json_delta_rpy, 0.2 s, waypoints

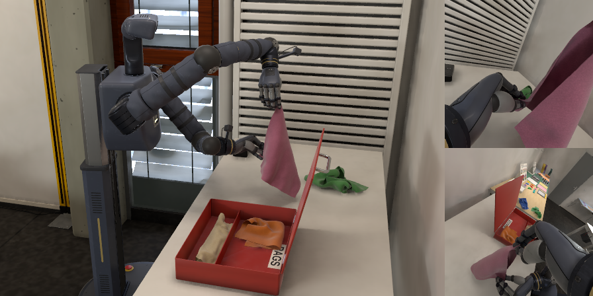R 581 -88 1188, 16 -7 -98, -12 -99 5, 0, tips 13 48 120, 21 53 125, 4 54 124, -13 51 122, -28 52 110. L 554 -40 981, 88 -19 -43, -33 -91 -25, 0, tips 14 -39 126, 22 -52 126, 3 -50 127, -13 -49 122, -28 -50 110. Base. Camera 482 -1882 1747, -5 92 -38, 100 6 0

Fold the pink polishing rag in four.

{"right": {"position": {"x": 0.0, "y": 0.1, "z": 0.1}, "thumb": {"thumb_x": 3.3, "thumb_y": 9.0, "thumb_z": -3.9}, "index": {"index_x": -1.2, "index_y": -9.0, "index_z": -4.2}, "middle": {"middle_x": 0.2, "middle_y": -2.3, "middle_z": -1.1}}, "left": {"position": {"x": 0.0, "y": -0.1, "z": 0.0}, "grip": 0.01, "thumb": {"thumb_x": 2.0, "thumb_y": -21.0, "thumb_z": -7.0}, "index": {"index_x": -2.0, "index_y": 12.0, "index_z": -5.0}, "middle": {"middle_x": 1.0, "middle_y": 7.0, "middle_z": -3.0}, "ring": {"ring_x": 0.0, "ring_y": 1.6, "ring_z": -0.1}, "little": {"little_x": 0.1, "little_y": 0.0, "little_z": 0.0}}}
